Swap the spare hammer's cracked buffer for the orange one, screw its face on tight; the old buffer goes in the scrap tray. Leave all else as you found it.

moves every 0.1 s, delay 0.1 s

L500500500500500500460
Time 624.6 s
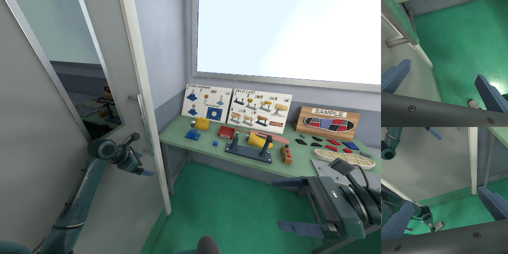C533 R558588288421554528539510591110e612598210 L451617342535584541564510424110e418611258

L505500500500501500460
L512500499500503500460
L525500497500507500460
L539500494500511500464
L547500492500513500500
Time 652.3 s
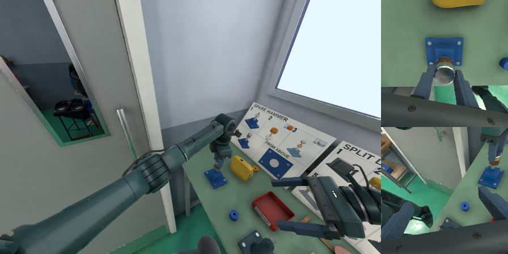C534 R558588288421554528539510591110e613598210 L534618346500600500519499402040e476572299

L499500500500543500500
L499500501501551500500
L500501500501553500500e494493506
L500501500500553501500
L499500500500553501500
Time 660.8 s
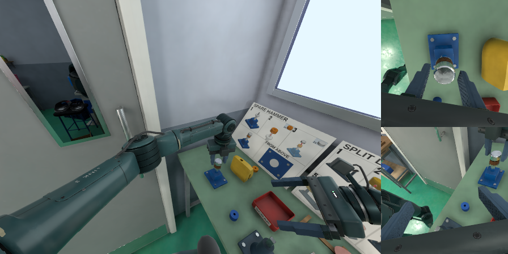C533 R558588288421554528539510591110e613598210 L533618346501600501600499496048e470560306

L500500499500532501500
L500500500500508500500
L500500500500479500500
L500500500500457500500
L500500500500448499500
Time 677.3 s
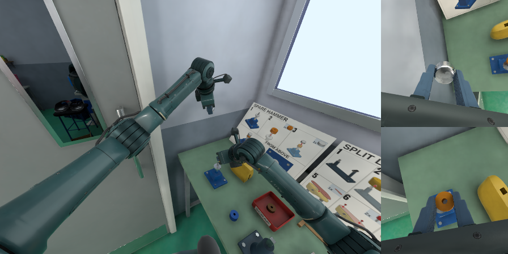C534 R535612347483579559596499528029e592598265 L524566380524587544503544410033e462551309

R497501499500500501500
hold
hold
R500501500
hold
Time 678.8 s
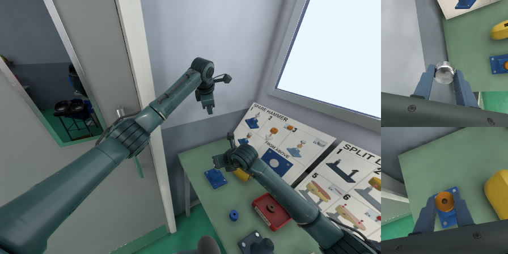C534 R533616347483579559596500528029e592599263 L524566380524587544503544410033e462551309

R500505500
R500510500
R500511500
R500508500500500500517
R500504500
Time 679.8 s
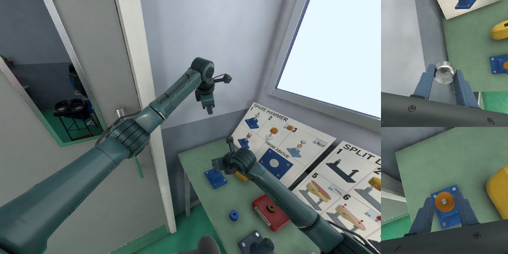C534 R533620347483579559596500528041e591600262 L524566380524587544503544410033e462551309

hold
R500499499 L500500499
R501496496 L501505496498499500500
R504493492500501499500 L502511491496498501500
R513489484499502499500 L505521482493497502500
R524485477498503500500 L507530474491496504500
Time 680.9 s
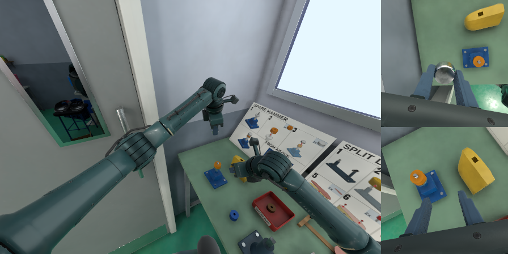C534 R555611329491582556599500516046e610595247 L529589360512597522510521403033e468563306

R523494484 L508538471488495505500
R511497492499502500500 L506539476489494505500
L504538481490495505500
R501500500 L503528487492497504500
L501517493495498502500
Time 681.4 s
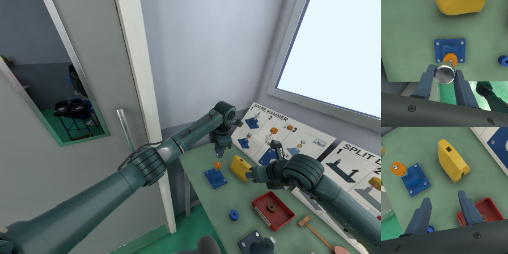C533 R563608323494584555599500511046e614593243 L533610347501600502519502402033e475570301

L500508498
hold
hold
hold
L501501500
L501504500
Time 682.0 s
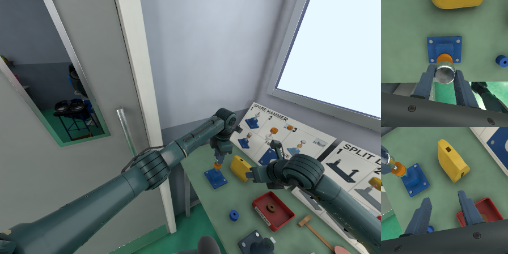C534 R563608323494584554599500511046e614593243 L533613346500600500520500402033e475570300

L501507499
L501508500
L501508500
L500507500
L500505500501500501500
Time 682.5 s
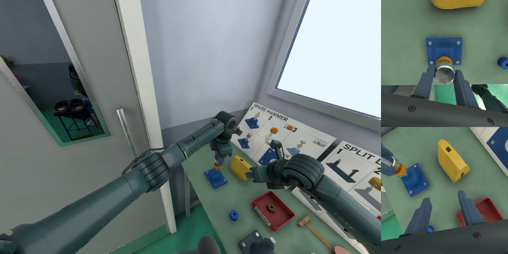C534 R563608323494584555599500511046e614593243 L533617346500600500520500402033e476572299

L500504500
hold
L500504500499503500500
L500504500499522500500
R500500501 L500505500500543500500e494496505
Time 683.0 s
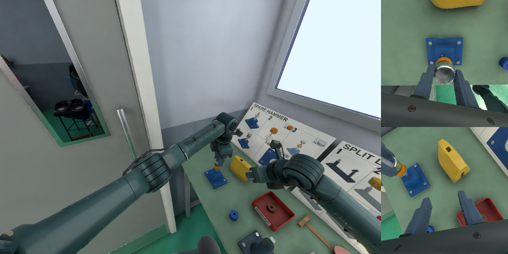C533 R563608323494584555599499511046e614593243 L534617346499600500514500401033e476571300

L499505501500552500500
L499505501499554501500
L499505501500554501500
L499505500500554500500
L498505500500555500500
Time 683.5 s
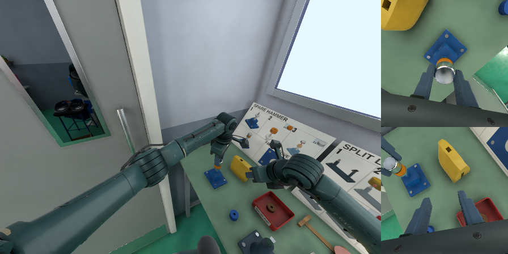C533 R563608323494584555599499511046e614593244 L534617346500600501426501433033e473569302

L498505501500555501500
L499505501500554501500
L499505501500554501500e497494503
Re498503500 L499505501500554501500e496494503
L499505501500554501500e497496502
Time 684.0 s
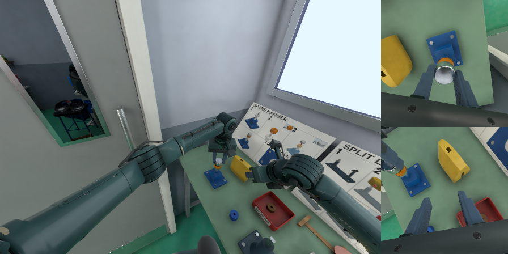C533 R563608323494584555599500511046e614593244 L534617346501600500402500518033e472567303

L499505501500554501500e498497502
L499505501500554501500e498497501
L499505501500554501500e498497501
L499505501500554500500
L499505501500554500500
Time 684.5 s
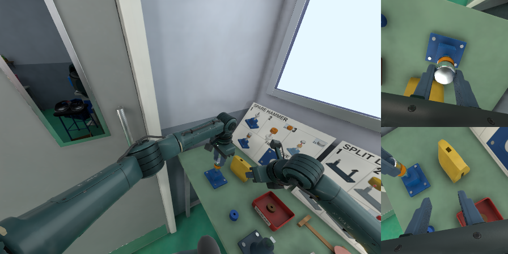C533 R563608323494584555599499511046e614594244 L534617346500600500473500596033e471563305

L499505501500555501500
L499505501500555501500
L500503500500554501500
L500501500500554500500
L500501500500554501500
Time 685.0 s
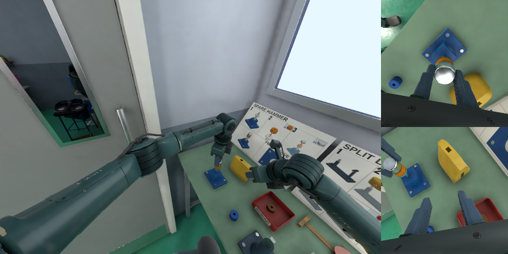C533 R563608323494584555599500511046e614593243 L534618346500600500560500580033e471562305

L500501500501554501500e499494502
L500501500500554500500
L500501500500554500500
L500501500500554501500
L501501500500554501500
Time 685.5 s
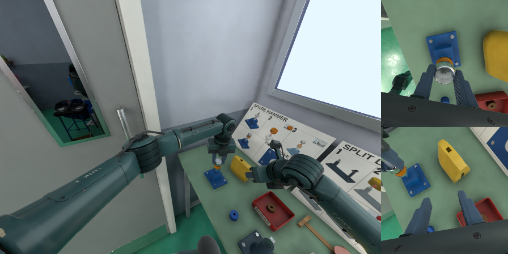C533 R563608323494584555599500511046e614594243 L533618346500600500598500481033e471560306

L501501500501551500500
L501501500501532500500
hold
hold
hold
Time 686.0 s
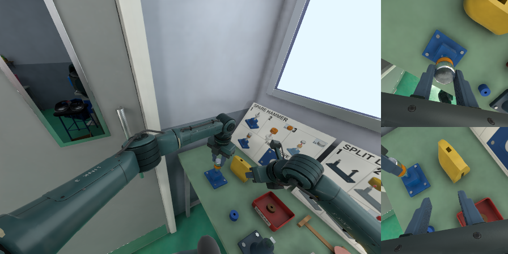C533 R563608323494584555599499511046e614594243 L533618346500600500571500430033e470560306

L501501500500500501515
L501500500500496501500
L501500500501477500500e500499501
L500500500501457500500
L500499500500448500500
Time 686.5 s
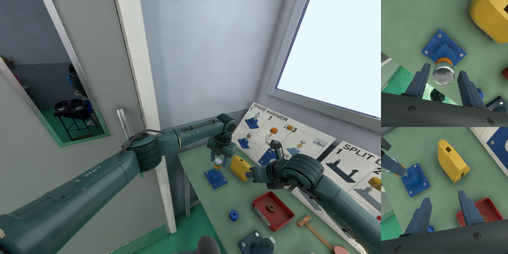C534 R563608323494584554599500511046e614593243 L533618346500600500586500448048e471559306

L501500500500447499500
L500500500500447499500
L499500500500447500500e500501500
L500500500500447500500
L501500500500447499500
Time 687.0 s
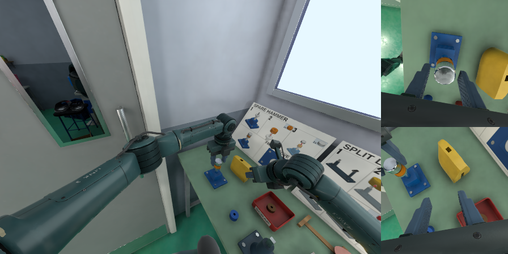C533 R563608323494584554599499511046e614593243 L533618346500600500590500544048e471561305

L500500500499446499500
L499500500499446500500
L500500500500447500500e501502499
L501500500500447500500
L500500500500447500500
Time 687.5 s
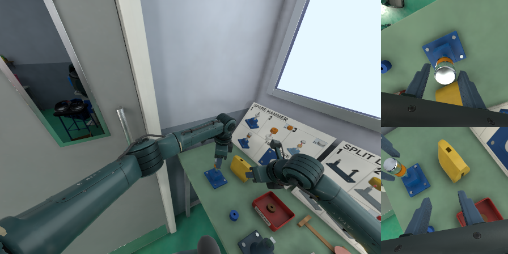C533 R563608323494584555599500511046e614593243 L533618346500600500511500599048e471563304

L500500500500447499500
L500500500500447499500
L500500500500446500500e501502499
L500500500499446500500
L500500500500447499500
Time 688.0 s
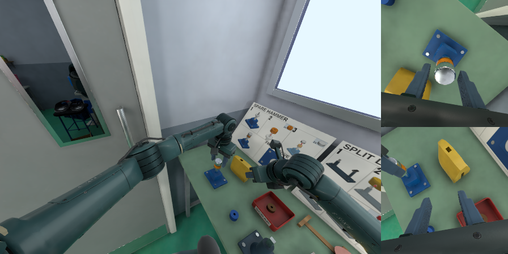C533 R563608323494584554599500511046e614593243 L533618346500600500416500554048e472565303

L500501500500447499500
L500501500500447500500
L500500500499447500500
L500500500500447499500e501504498
L500500500500447499500
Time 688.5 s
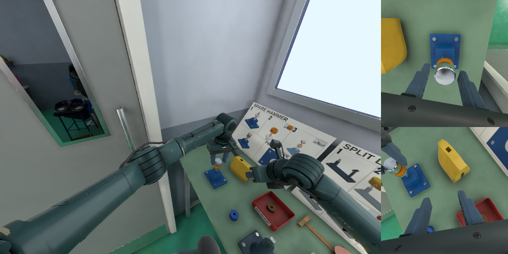C533 R563608323494584555599500511046e614593243 L533618346500600500409500459048e473568302

L500500500500446500500
L500500500499446500500
L500500500500451500475e501503498
L500500500500469500500
L500500500500492500500
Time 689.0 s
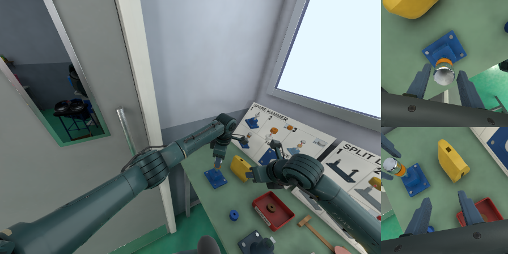C533 R563608323494584554599500511046e614593243 L533618346499600500470500405041e475570301

L500500500500520500500
L500500500501543500500
L500500500501552500500
L500500500500553500500
L500500500500554500500
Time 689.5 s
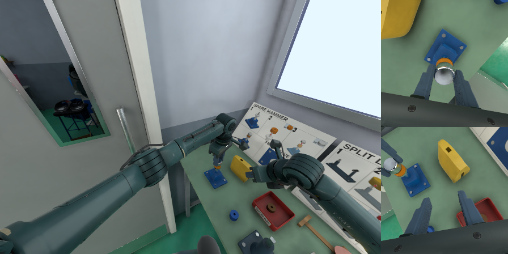C534 R563608323494584555599500511046e614593243 L533618346500600500417500444033e473569302

L500500500501554500500e496493505
L500500500501553500500
L501500500501553500500
L501500500501554501500
L501500500501554501500
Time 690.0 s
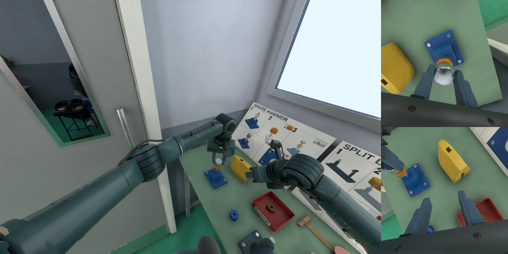C533 R563608323494584555599500511046e614593243 L533618346500600500405500531033e472566303

L501500500500554501500
L501500500500554501500
L501500500501553500500
L501500500501553500500e498494503
L501500499501554500500
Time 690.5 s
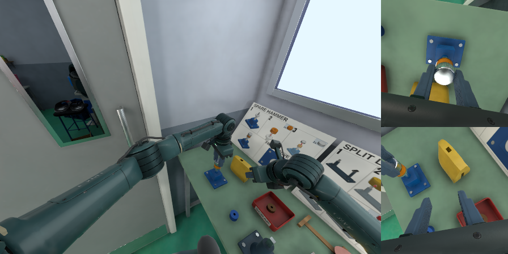C534 R563608323494584554599499511046e614593243 L533618346500600499485501599033e471564304

L501500499501554500500
L501500499501554500500
L501500499501554500500
L501500499501554500500
L501500499501554500500
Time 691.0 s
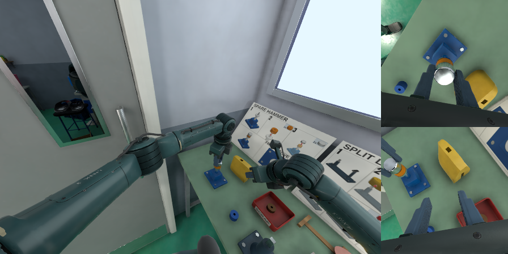C534 R563608323494584554599500511046e614593243 L533618346500600499576501565033e471562305

L501500499501553500500e498495502
L501500499501553500500
L501500499501554500500
L501500499500554500500
L501500499500554500500
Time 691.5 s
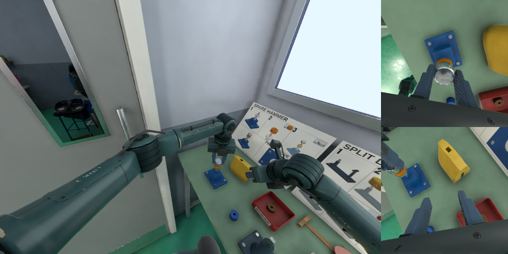C534 R563608323494584554599499511046e614593243 L533618346500600500596500471033e471560305

L500500499500550500500
L500500499500531500500
L500500499500511500500
hold
hold
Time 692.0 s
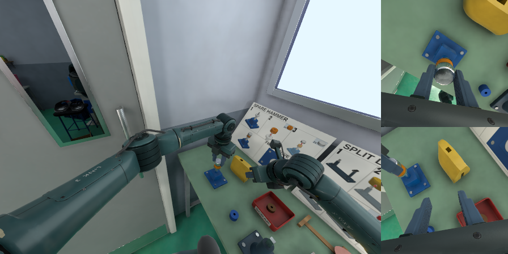C534 R563608323494584554599500511046e614593243 L533618346500600500571500429033e471559305

L500500499500499500515
L500500499500495500500
L500500499500477500500e500498501
L500500500500457500500
L500500500500448500500
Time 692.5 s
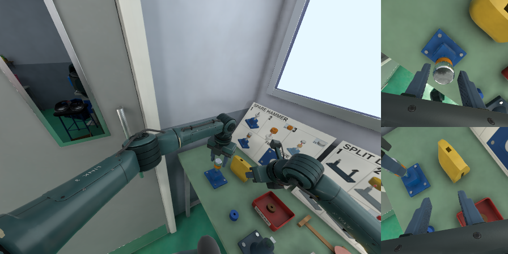C533 R563608323494584555599500511046e614593243 L533618346500600500585500448048e471559306

L500500500500447500500
L500500500500447500500
L500501500500447500500
L500500500500447500500e500501499
L500500500500446500500
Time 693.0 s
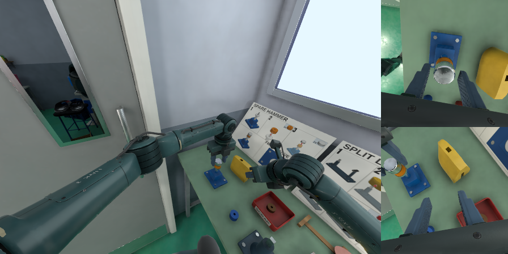C533 R563608323494584555599500511046e614593243 L534618346500600500590500544048e471561305

L500500501500446499500
L500500500500447499500
L499500500500447500500
L500500500500447500500
L500500500500447499500e500502500
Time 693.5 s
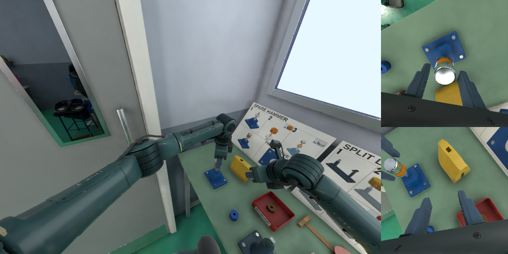C534 R563608323494584555599500511046e614593243 L533618346500600500511500599048e471563304

L500500500499447499500
L500500500499446500500
L500501499500446500500
L500500500500447500500
L500500500500447499500e501503500
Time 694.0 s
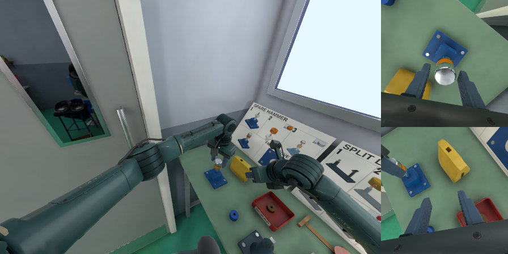C533 R563608323494584555599500511046e614594243 L533619346500600500416500554048e472566303

L500500500500447499500
L500500500500447500500
L500500500499447500500
L500500500500447499500
L500500500500446499500
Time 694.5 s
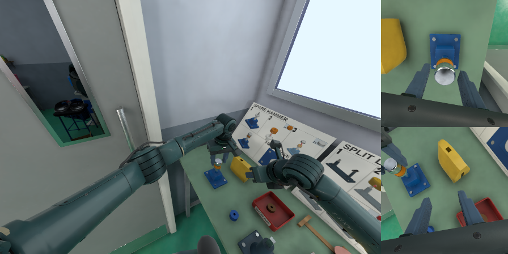C533 R563608323494584555599500511046e614593243 L533618346500600500405500468048e473567302

L500500500500446500500e502503498
L500500500500447500500
L500500500500451500475
L500500500500469499500
L500500500500492500500
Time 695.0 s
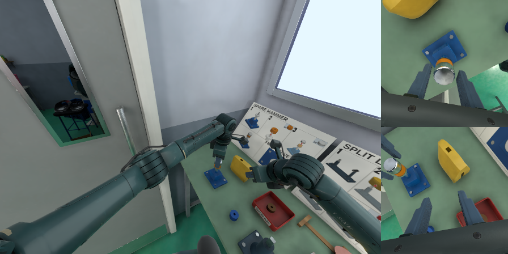C533 R563608323494584555599500511046e614593243 L534618346500600500473500404034e474570301

L500500500500520500500
L500500500500543500500
L500500500500552501500
L500500500500553501500e496492503
L500500500500554500500
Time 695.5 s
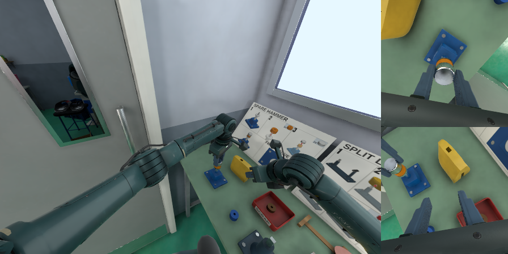C533 R563608323494584555599500511046e614593243 L534618346500600500417500444033e473568302

L500500500500554500500
L500500500501553501500
L500500500501553501500
L501500500500554501500
L501500500500554501500
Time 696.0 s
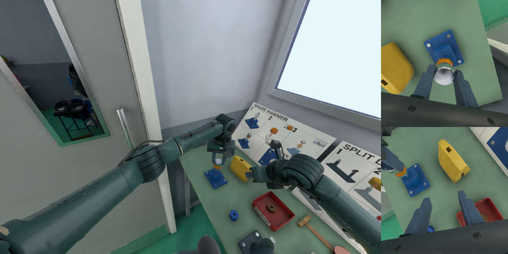C533 R563608323494584555599499511046e614593243 L533619346500600500409501541033e472566303

L501500500501554501500e498493503
L501500500501554501500
L501500500501553501500
L501500500501553500500
L502500500501554500500
